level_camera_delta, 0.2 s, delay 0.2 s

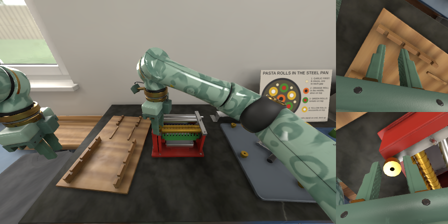R -35 278 307, 0 100 0, 30 0 95, 34. L -345 288 213, -1 100 0, -27 0 96, 22. Base. Head -1 34. Camera 1348, 0 57 82, 100 0 0

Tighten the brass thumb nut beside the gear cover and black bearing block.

R500499501500510500478 L500500500 B500500500
